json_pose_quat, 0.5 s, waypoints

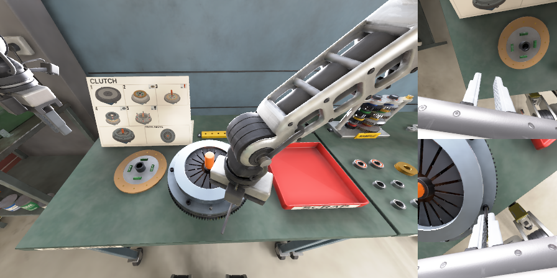R 262 -62 139, 0 -1 -100, -43 -90 1, 5. L 419 419 232, -1 -1 -100, -34 -94 1, 24. Base. Head 0 45. Camera 121 0 490, 71 0 -71, 0 -100 0
{"right": {"position": [0.262, -0.062, 0.139], "rotation": [0.003, 0.976, -0.219, -0.002], "gripper": 0.005}, "left": {"position": [0.419, 0.419, 0.232], "rotation": [0.004, 0.985, -0.173, -0.003], "gripper": 0.024}, "base": [0.000, 0.000, 0.000], "head": [0.001, 0.786]}

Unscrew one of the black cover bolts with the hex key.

{"right": {"position": [0.261, -0.065, 0.138], "rotation": [0.001, 0.997, -0.073, -0.003], "gripper": 0.000}}
